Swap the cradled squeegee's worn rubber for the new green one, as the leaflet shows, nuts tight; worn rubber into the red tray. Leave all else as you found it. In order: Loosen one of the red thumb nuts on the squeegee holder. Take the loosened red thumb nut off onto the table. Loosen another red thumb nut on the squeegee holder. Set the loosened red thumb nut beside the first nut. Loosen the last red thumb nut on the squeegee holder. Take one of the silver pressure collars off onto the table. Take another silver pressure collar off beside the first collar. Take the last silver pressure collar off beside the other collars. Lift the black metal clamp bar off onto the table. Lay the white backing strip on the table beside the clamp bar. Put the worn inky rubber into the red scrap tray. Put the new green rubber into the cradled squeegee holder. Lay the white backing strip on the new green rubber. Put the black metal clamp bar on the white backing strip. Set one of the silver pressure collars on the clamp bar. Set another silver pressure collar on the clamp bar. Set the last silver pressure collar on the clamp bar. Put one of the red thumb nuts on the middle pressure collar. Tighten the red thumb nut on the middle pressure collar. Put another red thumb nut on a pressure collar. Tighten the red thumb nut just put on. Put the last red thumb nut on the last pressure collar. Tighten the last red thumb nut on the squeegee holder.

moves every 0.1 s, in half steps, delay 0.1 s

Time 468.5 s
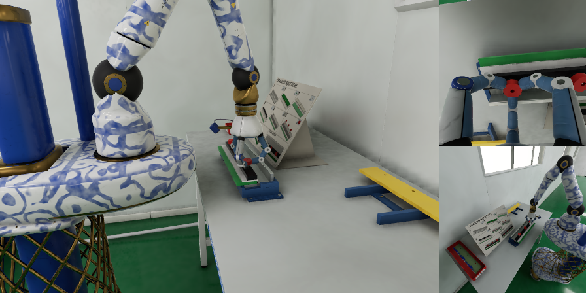C518 R513584464500600500560500580023t500480631i516510631m483509631e482449447

R499504498500612500500
R499502498500612500500
R499502498500614500500
R499504498500614500500
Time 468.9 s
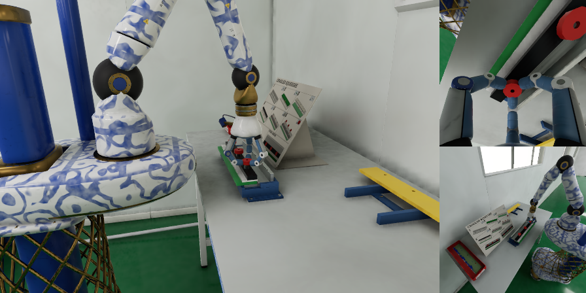C518 R514584465500600500599500511023t500480631i517510631m483509631e480449454

R499502498500614500500
R497502499500612500500
R497504499500612500500
R497504499500614500500
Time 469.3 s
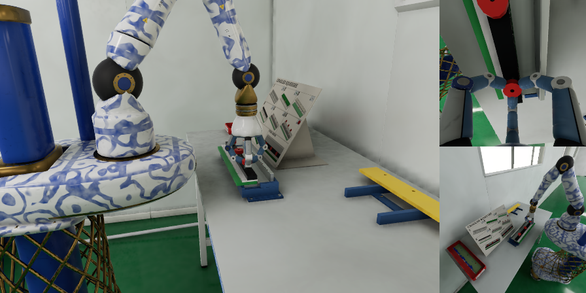C518 R514584465500600500576500435023t500480631i517509631m483509631e477449460

R497502499500614500500
R498502501500612500500
R498504501500612500500
R498502501499614498500
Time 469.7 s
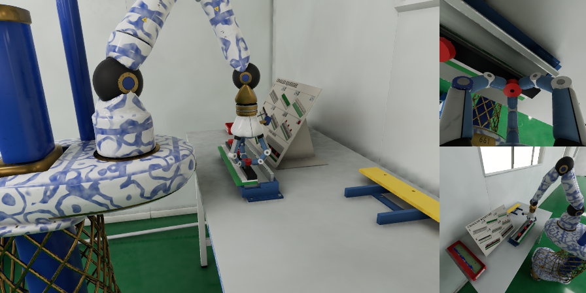C518 R514584465500600500504500400023t500480631i517509631m483509631e475451466

R498502501498614501500
R498504501500614500500
R498504501500612500500
R498502501500608500500t500504498i492497496m507495496
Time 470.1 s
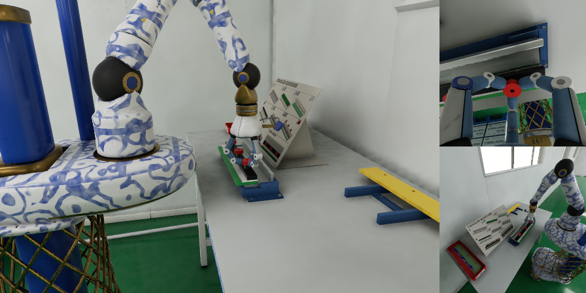C518 R514584465500600501429500429023t500480631i517509631m483509631e472453474

R500502500500592500500t500501500i497499499m503498499
R500502500500570500500t500499500i501500500m500501500
R500502500500540500500t500499500i501501500m499501500
Rt500498500i501501500m499500500
